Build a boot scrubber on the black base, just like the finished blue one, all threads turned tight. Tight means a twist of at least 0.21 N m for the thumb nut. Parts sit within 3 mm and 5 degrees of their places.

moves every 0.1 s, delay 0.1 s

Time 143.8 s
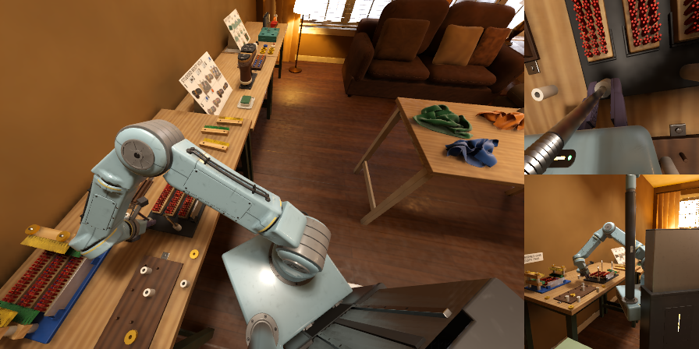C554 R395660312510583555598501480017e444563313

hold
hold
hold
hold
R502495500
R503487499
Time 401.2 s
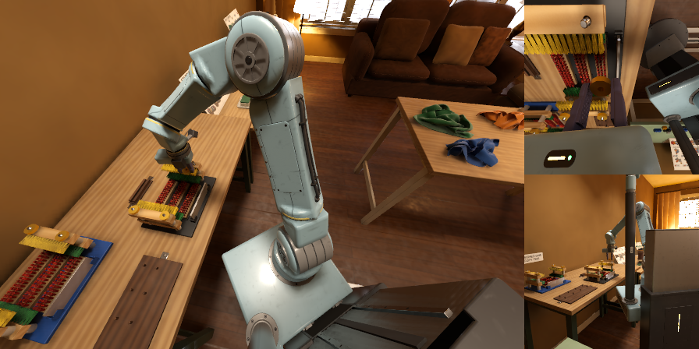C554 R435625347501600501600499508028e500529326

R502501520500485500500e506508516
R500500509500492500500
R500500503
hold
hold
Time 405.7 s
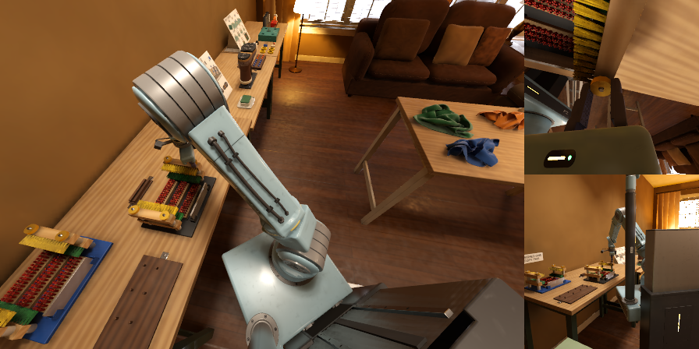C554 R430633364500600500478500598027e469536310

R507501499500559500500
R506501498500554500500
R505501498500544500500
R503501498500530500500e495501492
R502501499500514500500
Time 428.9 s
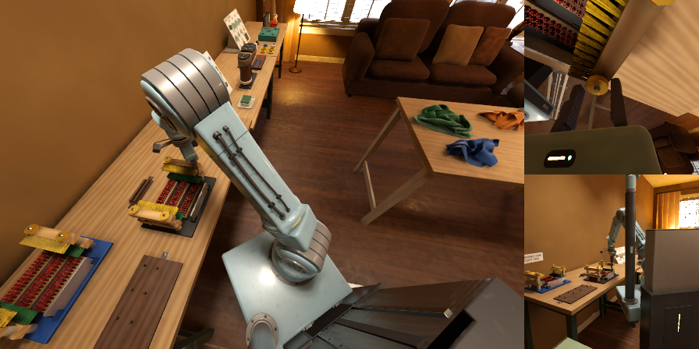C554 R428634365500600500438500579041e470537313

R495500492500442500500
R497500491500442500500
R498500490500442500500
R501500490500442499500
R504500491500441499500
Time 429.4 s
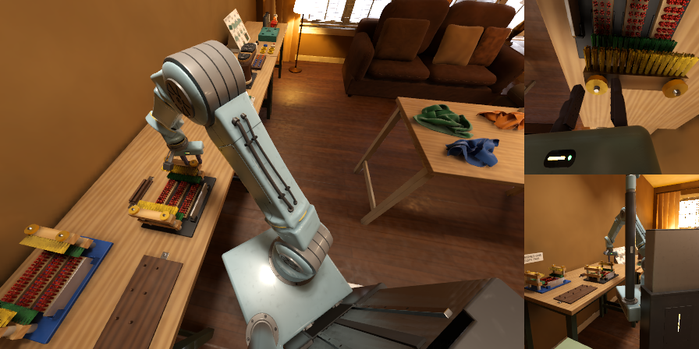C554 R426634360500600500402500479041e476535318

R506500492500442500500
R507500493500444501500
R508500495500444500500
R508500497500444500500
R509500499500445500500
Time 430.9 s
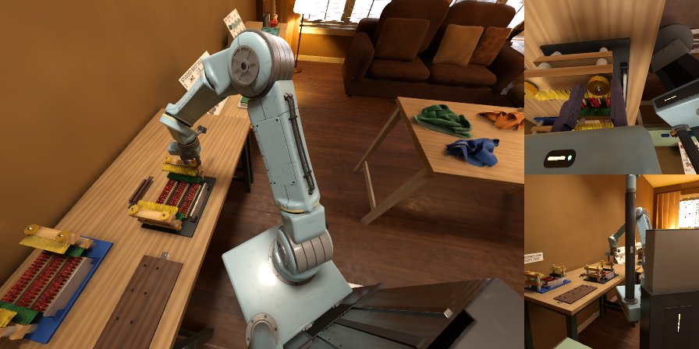C554 R435634361500600500600500496041e497536337

hold
R499500500
hold
hold
hold
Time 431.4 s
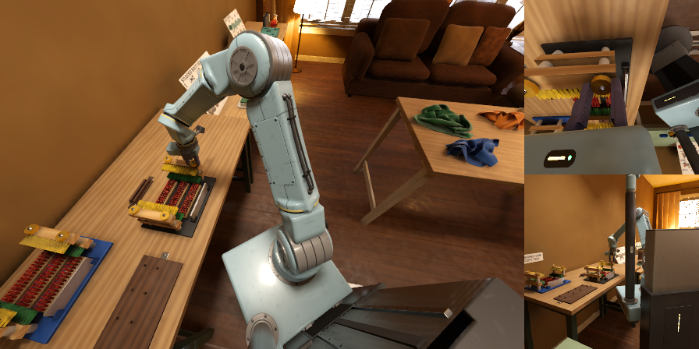C554 R434634361500600501600500496027e496537337

R499500499500508500500
R499500498500521500500
R498500496500534500500
R497500496500545500500
R496500496500551500500
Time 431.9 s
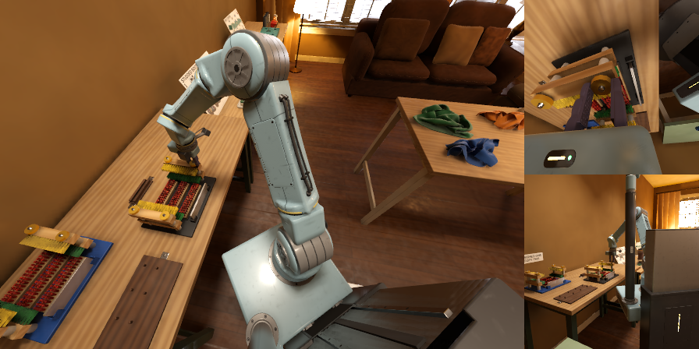C554 R433634360500600501591500459027e495536335

R495500496500554500500
R494500497500555500500
R493500499500554500500
R493500500500556500500
R493500501500557499500
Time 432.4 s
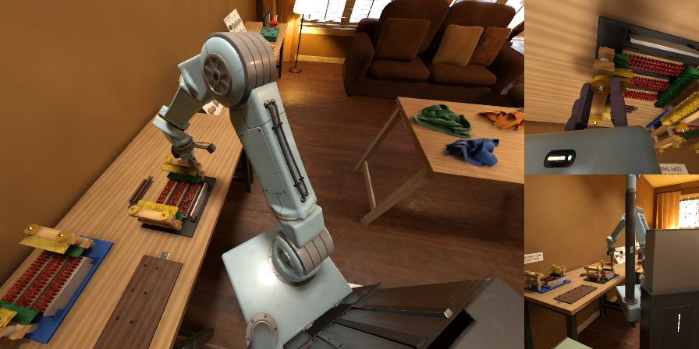C554 R431634358500600500523500403027e488534327

R493500503500557499500
R494500504500557500500
R495500505501558500500
R496500507501559500500
R497500507500556500500
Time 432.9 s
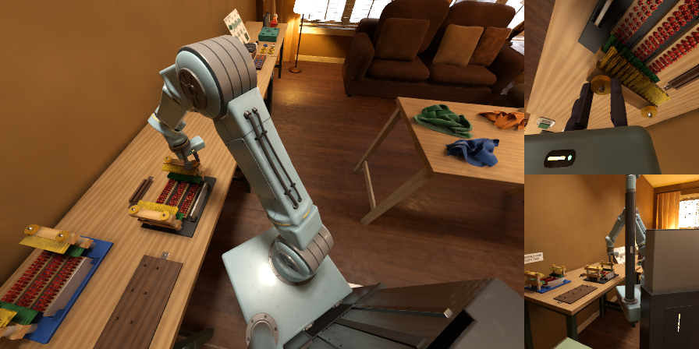C554 R428634359500600500425501434027e481534321

R498500506500541500500
R499500504500527500500
R500500504500521500500
R500500503500520500500
R500500503500520500500
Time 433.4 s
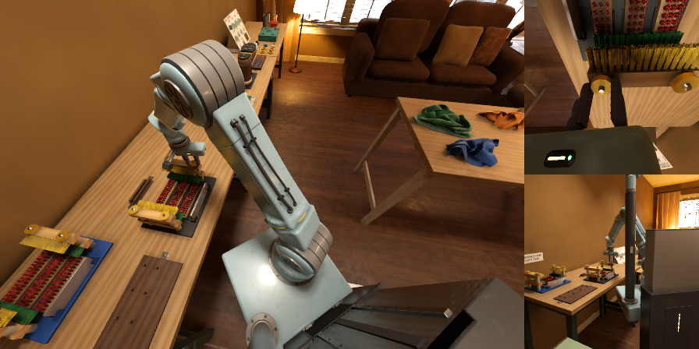C554 R427634361500600500400500505027e476535317

R501500503500520499500
R501500503500520499500
R501500503500520500500
R501500503500520500500
R501500503500519500500
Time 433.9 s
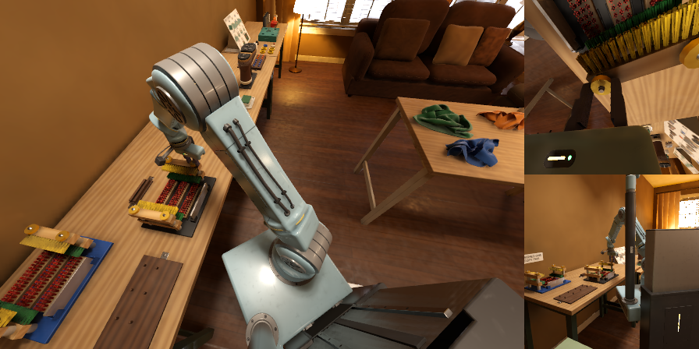C554 R427634363500600500408500538027e474535315

R501500502500515500500
R500500500500497500500
hold
hold
hold
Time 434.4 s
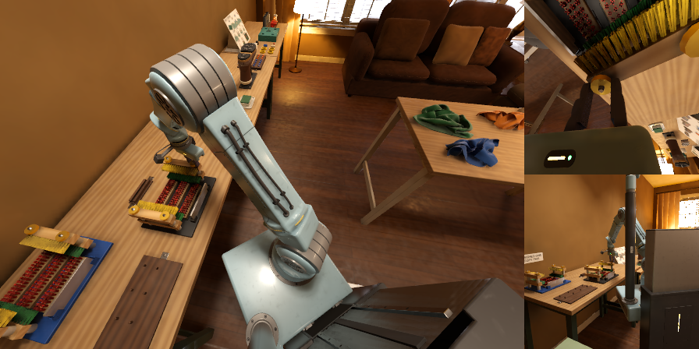C554 R428634363500600500413500549027e473536315

hold
R500500500500499500511
hold
hold
R500500500500499500500
hold
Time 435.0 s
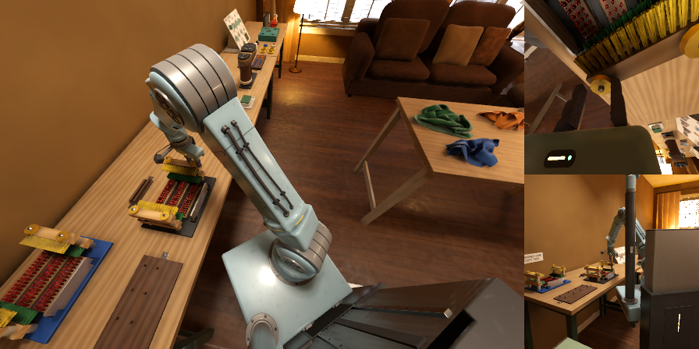C554 R428634363500600500412500548038e473536315

hold
R498494500
R497486501
R499472501
R500460500500500500534
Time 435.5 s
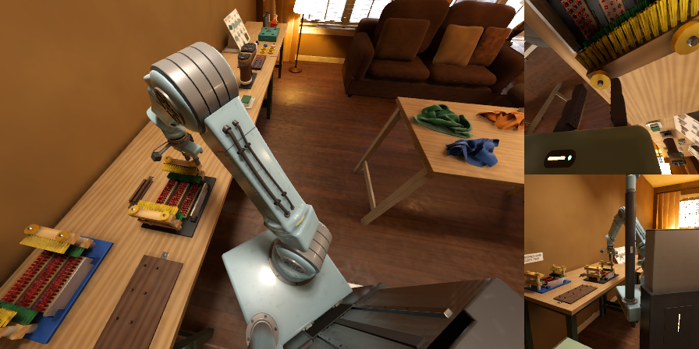C554 R427631363500600500412500548038e474535314

R501453499
R501455499
R501466499
R501480500
R500492500
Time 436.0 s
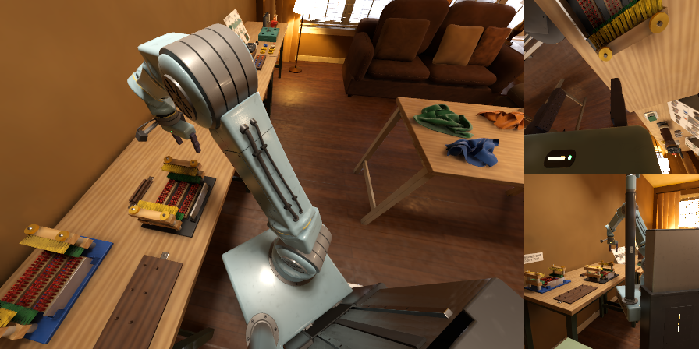C554 R427608363500600500412500548072e481529309

R500498500
hold
hold
hold
hold
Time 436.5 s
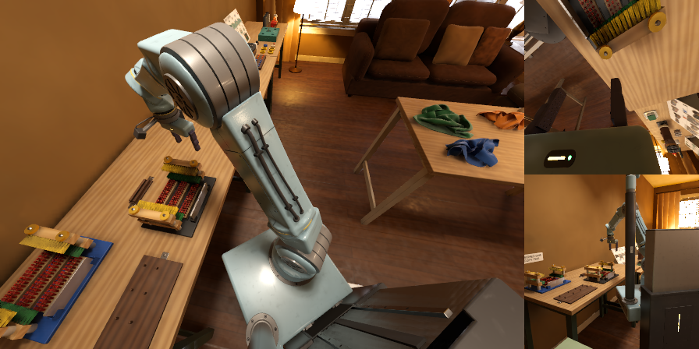C554 R427606363500600500412500548072e482528309

hold
hold
hold
hold
hold
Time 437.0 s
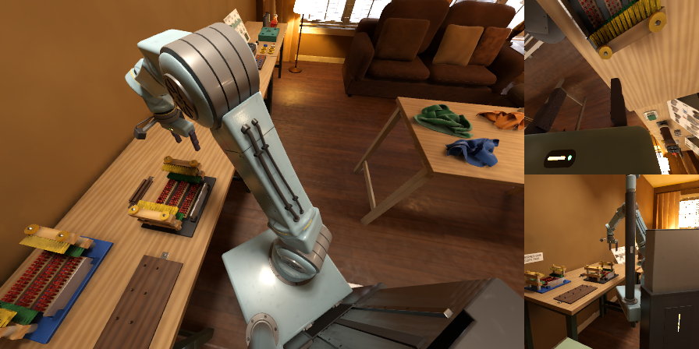C554 R428606363500600500412500548072e482528309

done
